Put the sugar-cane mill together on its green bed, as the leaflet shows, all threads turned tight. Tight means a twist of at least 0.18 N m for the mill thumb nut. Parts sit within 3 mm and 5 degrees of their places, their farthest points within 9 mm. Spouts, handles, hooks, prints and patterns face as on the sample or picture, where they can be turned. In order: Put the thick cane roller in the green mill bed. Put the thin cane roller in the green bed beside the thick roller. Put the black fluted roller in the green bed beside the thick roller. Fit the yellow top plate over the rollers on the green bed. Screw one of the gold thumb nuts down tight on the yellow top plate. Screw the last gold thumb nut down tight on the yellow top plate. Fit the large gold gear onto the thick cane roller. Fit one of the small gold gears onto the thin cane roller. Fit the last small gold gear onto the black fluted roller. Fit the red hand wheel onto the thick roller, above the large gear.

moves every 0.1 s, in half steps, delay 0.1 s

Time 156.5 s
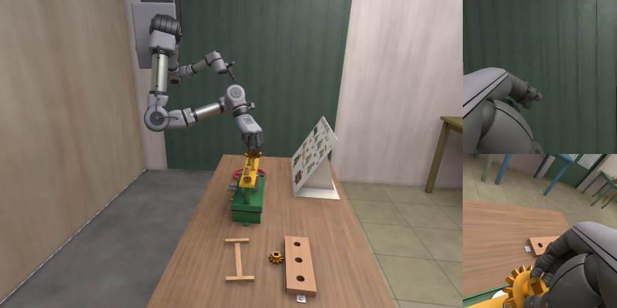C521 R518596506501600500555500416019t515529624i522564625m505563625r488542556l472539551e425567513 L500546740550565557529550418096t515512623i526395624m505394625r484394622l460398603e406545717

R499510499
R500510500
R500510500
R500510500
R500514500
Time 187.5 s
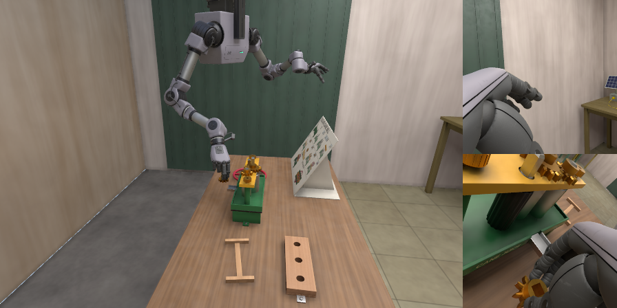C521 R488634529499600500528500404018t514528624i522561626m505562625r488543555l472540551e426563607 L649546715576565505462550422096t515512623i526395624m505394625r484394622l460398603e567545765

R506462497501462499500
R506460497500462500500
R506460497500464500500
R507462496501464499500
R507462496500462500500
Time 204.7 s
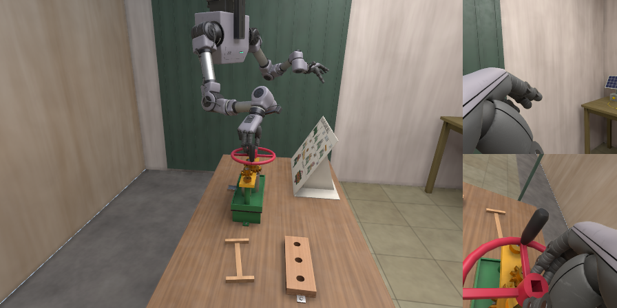C521 R517597506505599491438496421024t515527624i522567626m505565625r488543555l472540551e475565589 L649546715576565505462550422096t515512623i526395624m505394625r484394622l460398603e567545765

R500506497499500499500
R500506500
R500510500500502500500
R500514500500504500500
R500514500
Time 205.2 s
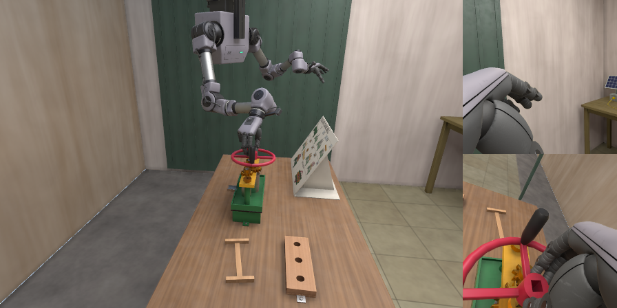C521 R517599506505599491438496422024t515527624i522567626m505565625r488543555l472540551e475565589 L649546715576565505462550422096t515512623i526395624m505394625r484394622l460398603e567545765

R499518501
R499522501
R500522503t505539483i498478491m500481491
R500522503
R499522501
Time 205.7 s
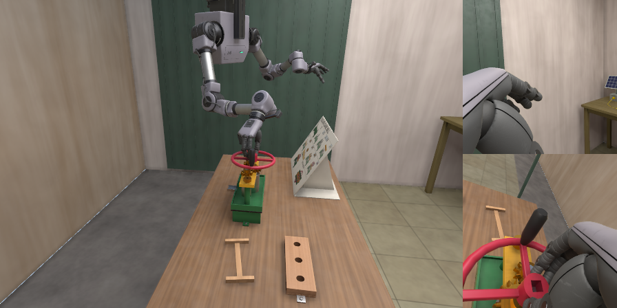C521 R518601506505599490437496422024t515527624i522567625m505565625r488543555l472540551e475565590 L649546715576565505462550422096t515512623i526395624m505394625r484394622l460398603e567545765

R499522501
R499522501
R500522503
R500522503
R499522501
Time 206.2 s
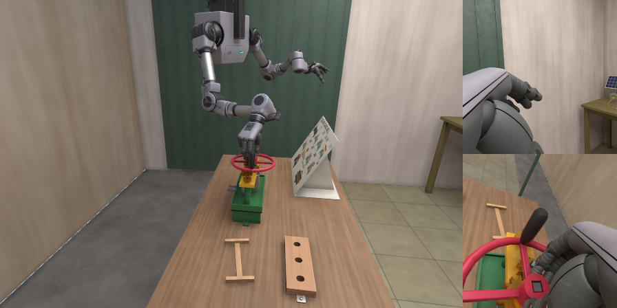C521 R518604506505599490437496422024t514527624i522567625m505565625r488543555l472540551e475565590 L649546715576565505462550422096t515512623i526395624m505394625r484394622l460398603e567545765

R499522501
R499524501
R500528503t506540481i498480493
R498532504
R498534504501500501500
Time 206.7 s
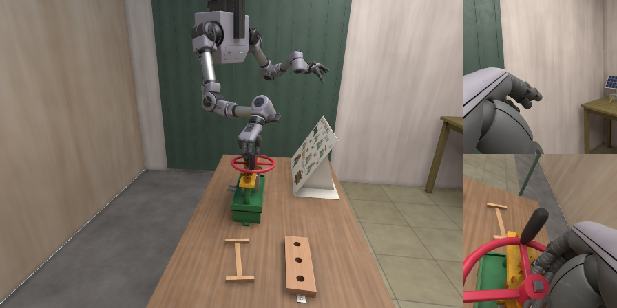C521 R518605505505599490437496423024t514526624i522566625m505564624r488543555l472540551e476565591 L649546714576565505462550422096t515512623i526395624m505394625r484394622l460398603e567545765

R500496503500500500500
hold
R500500500499500501500
R500498500
hold
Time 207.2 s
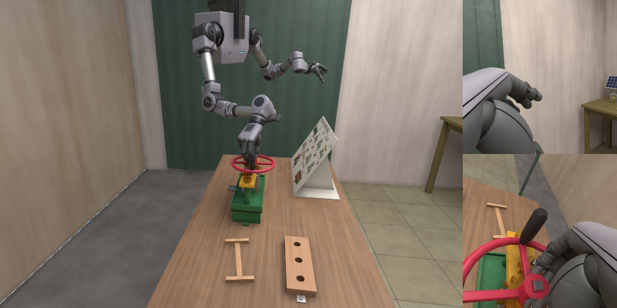C521 R518605506505599490437496423024t514526623i522567625m505565625r488543555l472540551e476566590 L649546715576565505462550422096t515512623i526395624m505394625r484394622l460398603e567545765

hold
R499498501500504500500
R497504503501508501500t504531489i499484495m500485494
Rt501511497i500495498m500495498
R497506503500502500500t500499500i500501500m500501500
hold
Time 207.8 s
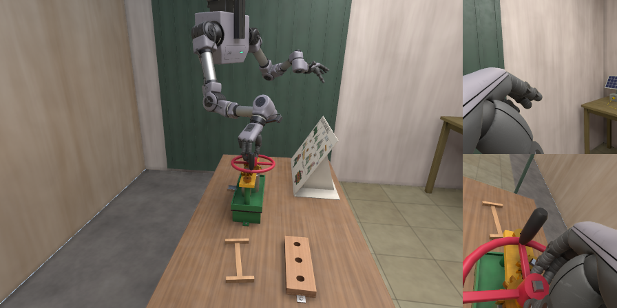C521 R517605506504599490434496425025t514526624i522567625m505565625r488543555l472540551e477565590 L650546714576565505462550422096t515512623i526395624m505394625r484394622l460398603e567545765

Ri500501500
Rt500500499m500501500
Rt500498500i500503500m500503500
Rt500494500i501506500m500507500r500499503l500499502
R500496500i501507500r500499505l500499504
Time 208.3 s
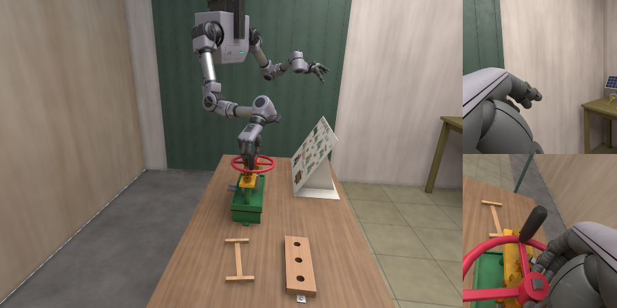C521 R517606506504599490434496425030t514523623i523570625m505568625r488543555l472540551e476565591 L649546715576565505462550422096t515512623i526395624m505394625r484394622l460398603e567545765

R501478499t501497501i500503500r500499505l500499505
R501456499t501500501i500499500r500499506l500499505
R501432499r500499505l500499504
R501416501t500501500r500499504
R512416513
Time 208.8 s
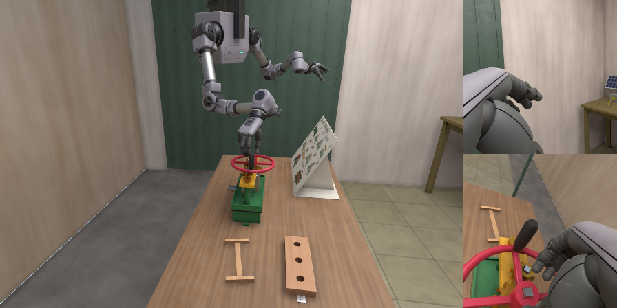C521 R517597506505599490434496425040t515519624i523574625m505574625r489541564l473538558e476565589 L649546715576565505462550422096t515512623i526395624m505394625r484394622l460398603e567545765

R523424525l500500501
R527450529
R525470526
R514488517
hold
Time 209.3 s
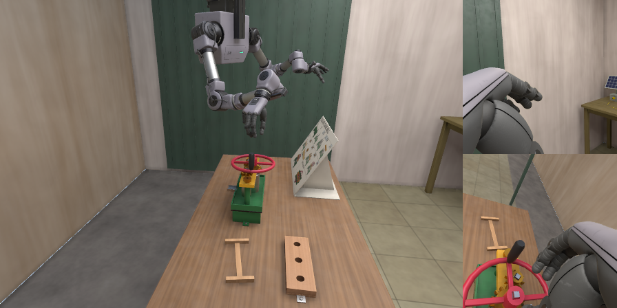C521 R522580512505599490434496425039t515519624i523574625m505574625r489540566l473538560e483564589 L649546715576565505462550422096t515512623i526395624m505394625r484394622l460398603e567545765

hold
hold
hold
hold
hold
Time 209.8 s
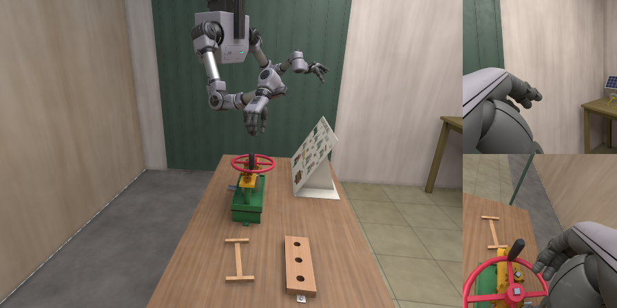C521 R523580513504599490434496425039t515519624i523574625m505574625r489540566l473538560e484564590 L649546715576565505462550422096t515512623i526395624m505394625r484394622l460398603e567545765

hold
hold
hold
hold
hold
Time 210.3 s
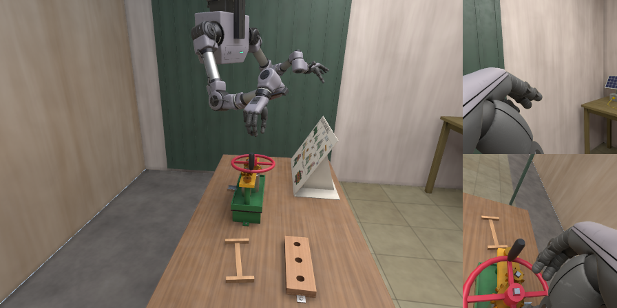C521 R523580513504599490434496425039t515519624i523574625m505574625r489540566l473538560e484564590 L649546715576565505462550422096t515512623i526395624m505394625r484394622l460398603e567545765

done
